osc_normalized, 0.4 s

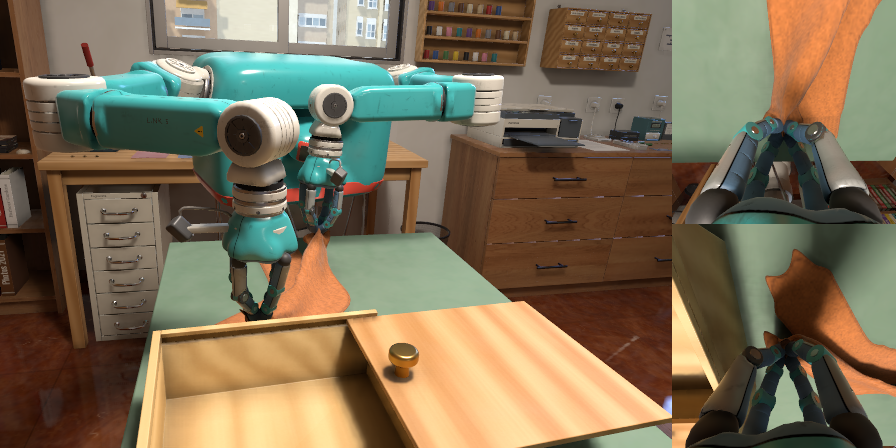R 548 -307 67, 0 0 -100, -45 89 0, 3, tips 0 -7 124, 10 0 124, 0 9 126, -5 0 127. L 311 -97 67, 3 -10 -99, 53 -84 10, 3, tips 0 7 124, 9 0 124, 0 -9 125, -7 0 125. Base. Camera 1033 -509 362, -80 50 -33, 52 85 5

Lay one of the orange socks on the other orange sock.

[-0.151, -0.201, -0.179, 0.001, 0.003, 0.015, 1.00, 0.000, 0.000, 0.000, 0.000, 0.000, 0.000, 0.000, 0.000, 0.000, 0.000, 0.000, 0.000, -0.167, -0.198, -0.175, -0.048, -0.009, 0.007, 1.00, 0.000, 0.000, 0.000, 0.000, 0.000, 0.000, 0.000, 0.000, 0.000, 0.000, 0.000, 0.000, 0.000, 0.000, 0.000]
